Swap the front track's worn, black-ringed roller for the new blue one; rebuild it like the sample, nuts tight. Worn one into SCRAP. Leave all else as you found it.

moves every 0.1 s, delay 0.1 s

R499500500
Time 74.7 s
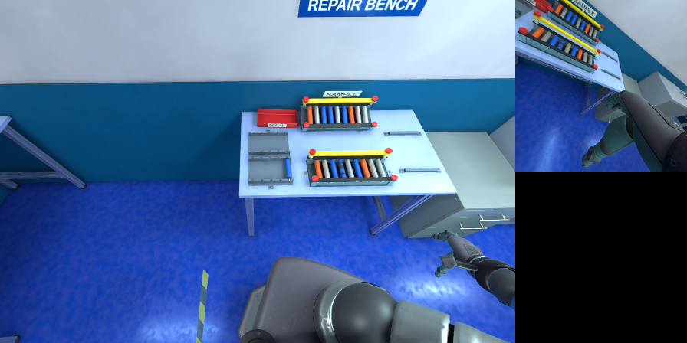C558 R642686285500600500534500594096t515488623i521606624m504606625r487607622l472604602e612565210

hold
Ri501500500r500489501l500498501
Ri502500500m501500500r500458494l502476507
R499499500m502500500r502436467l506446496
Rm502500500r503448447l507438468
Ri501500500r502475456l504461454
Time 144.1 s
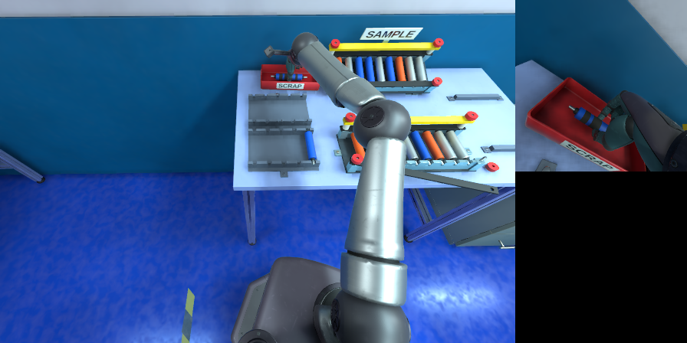C559 R533639442500599514504486599009t515530624i515563625m507545563r489543556l478542551e562582322

R501501499
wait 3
Rt501510497i501491497
Rt501500500i500499500
Rt500498500i500502500
Rt500496500i500504500
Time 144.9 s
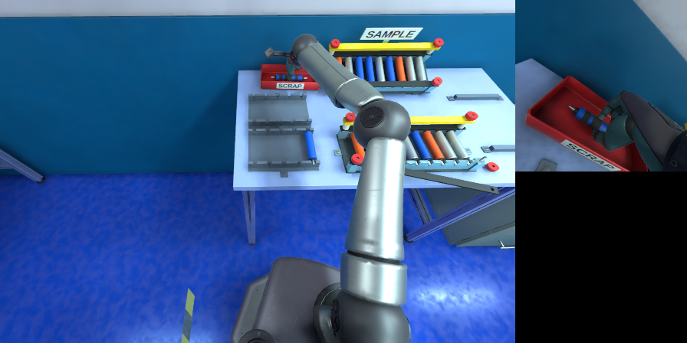C558 R533639442500599514504486599010t515529624i515564625m507545563r489543556l478542551e562583322

Rt500493500i500507500m500500502r500499502l500499501
Rt500493500i500507500m500499506r501496504l500500503
Rt500495500r500499505l500499503
Rm499500506r500499503l501498506
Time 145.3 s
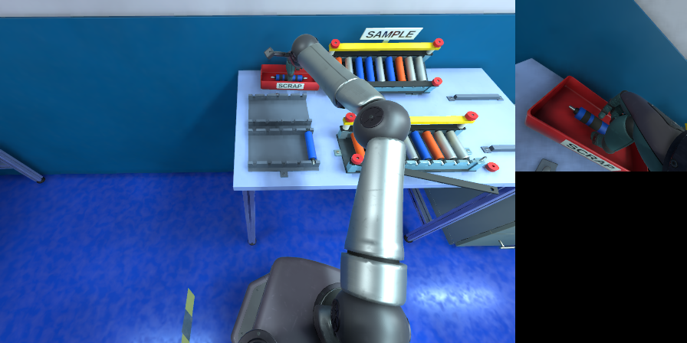C559 R533639442500599514504486599019t515523624i515570625m507545565r490542558l478541552e562583322

R500496499m499500506r500501505
R500491498m500499505l500500503e501502501
R500482498m500500502l500500502
R501471498m500500502r500500502
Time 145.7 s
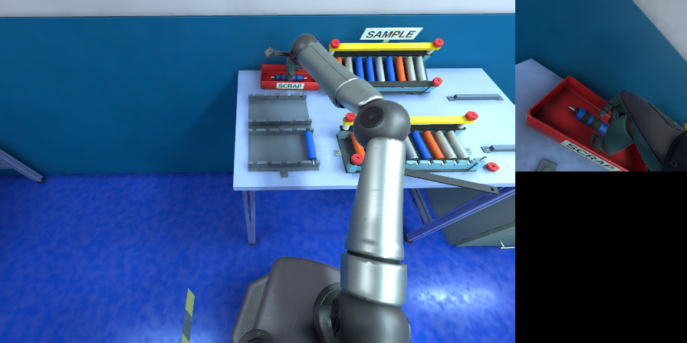C559 R533638442500599514504486599022t515521624i515573625m506544573r490541564l478540558e562582322

R501463499m500500501
R501461499r500499501l501500501
R500468498r500499501
hold
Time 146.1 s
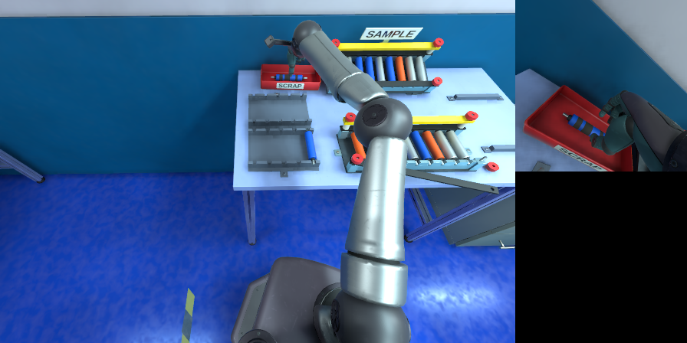C558 R533627442500599514504486599022t515521624i515573625m506544574r490541565l479539559e561580321

hold
hold
R500498499
hold
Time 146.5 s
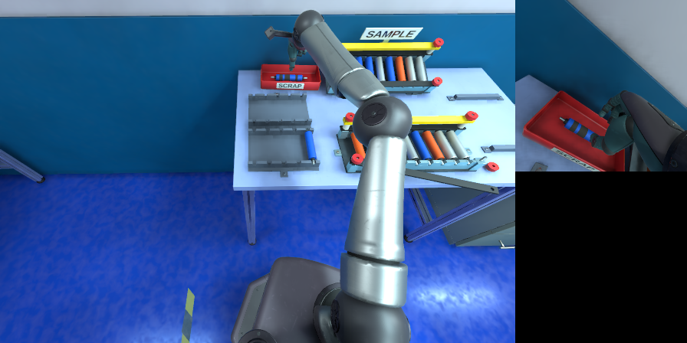C559 R533624441500599514504486599022t515521624i515573625m506544574r490540566l479539560e561579321

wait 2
Rt500497501i500505501m500500504
Rt500487502i502514502m499503520
Rt500475501i505526501m498523542
Rt500472498i508527498m499552545
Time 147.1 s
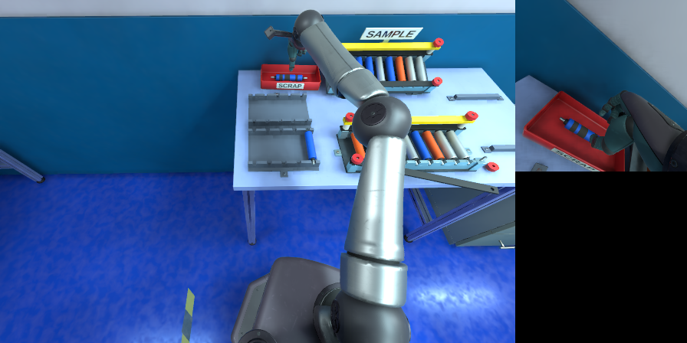C559 R533624442500599514504486599034t515514626i516582627m506544586r490540566l479539560e560579321

Rt500479497i506519497m501557530
Ri504508498m502542510
Rm501519501
hold
